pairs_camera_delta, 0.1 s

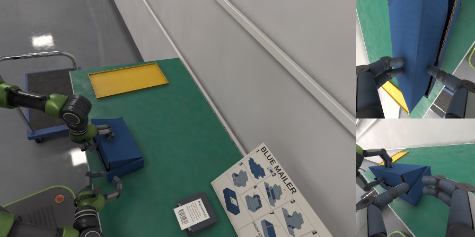R -238 204 800, 34 -50 80, 85 53 -3, 24, tips 0 -21 129, 12 20 131, -12 20 130. L -299 94 906, 35 35 87, -80 60 8, 40, tips 0 29 130, 12 -28 131, -12 -28 131. Base. Camera 913, 16 -62 -76

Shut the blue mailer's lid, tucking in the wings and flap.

R: position x=+0 y=+0 z=+0 grip=+1 thumb thumb_x=+0 thumb_y=+0 thumb_z=+0 index index_x=+0 index_y=+0 index_z=+0 middle middle_x=+0 middle_y=+1 middle_z=+0 | L: position x=-5 y=+6 z=+5 rotation rx=+1.0 ry=+1.7 rz=-1.2 grip=+2 thumb thumb_x=+0 thumb_y=+1 thumb_z=+0 index index_x=+0 index_y=-1 index_z=+0 middle middle_x=+0 middle_y=-1 middle_z=+0 | base forward=+0 left=+0 turn_left=+0.0
